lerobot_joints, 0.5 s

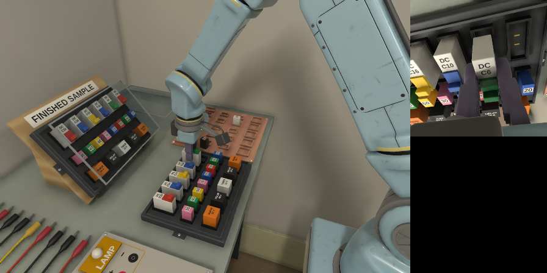R joints 21 33 4 114 -14 38 -25, 497 -142 918, 0 0 -100, 3 -100 0, 17. Torso joints 532. Base. Camera 265 350 1351, 30 -77 -57, -93 -37 1
{"j1.pos": 21.1, "j2.pos": 33.1, "j3.pos": 4.1, "j4.pos": 114.5, "j5.pos": -14.0, "j6.pos": 37.8, "j7.pos": -25.4, "grip.pos": 23, "t1.pos": 531.7, "forward.pos": 0.0, "left.pos": 0.0, "turn_left.pos": 0.0}

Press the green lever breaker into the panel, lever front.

{"j1.pos": 21.0, "j2.pos": 34.7, "j3.pos": 3.8, "j4.pos": 114.6, "j5.pos": -13.5, "j6.pos": 35.8, "j7.pos": -24.5, "grip.pos": 13, "t1.pos": 531.7, "forward.pos": 0.0, "left.pos": 0.0, "turn_left.pos": 0.0}
